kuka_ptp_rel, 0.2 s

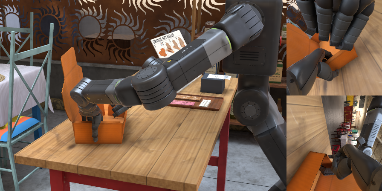R joints 49 4 -79 94 18 -50 -22, 430 190 105, 70 9 -71, -13 99 0, 0, tips 18 41 106, 19 51 107, 7 45 62, -10 43 56, -22 42 51. L joints 52 46 -68 78 98 -55 -59, 485 216 27, 0 0 -100, -26 97 0, 25, tips 15 -30 124, 21 -70 124, 4 -69 125, -12 -69 121, -27 -70 110. Torso joints 357. Base. Camera -70 1402 574, 29 -91 -29, -95 -31 0

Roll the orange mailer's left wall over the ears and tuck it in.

L: GRIP(32.1)
L: SET_index({index_x 0.0, index_y -0.1, index_z 0.3})
L: SET_middle({middle_x 0.0, middle_y -1.4, middle_z 0.3})
L: SET_ring({ring_x 0.0, ring_y 0.4, ring_z 1.0})
